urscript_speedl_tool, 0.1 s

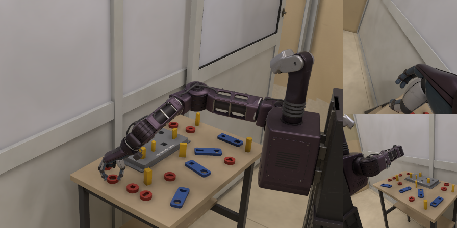R -153 942 1403, -2 100 0, -100 -2 6, 33, tips 12 17 104, 20 62 105, 5 62 105, -9 34 55, -18 32 50. Base. Camera 1051, 2 44 90, 100 -5 0

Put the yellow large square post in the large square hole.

speedl(in_tool([-0.185, -0.197, 0.012, -0.03, 0.02, -1.11]), a=5)
rq_move(149)
set_thumb([0.000, 0.000, 0.000])
set_index([0.000, 0.000, 0.000])
set_middle([0.000, 0.000, 0.000])
set_ring([0.000, 0.000, 0.000])
set_little([0.000, 0.000, 0.000])
set_base([0.000, 0.000, 0.00])
